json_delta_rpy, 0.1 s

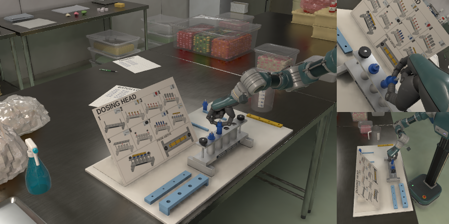R 523 -108 160, 3 -2 -100, 100 -8 3, 5, tips 18 32 106, 19 60 109, 7 44 63, -10 42 56, -22 42 51. Base. Camera 412 1161 861, 21 -87 -45, -97 -23 -1

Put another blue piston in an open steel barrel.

{"arm": {"position": {"x": 0.9, "y": -0.1, "z": -2.5}, "grip": 0.00}}
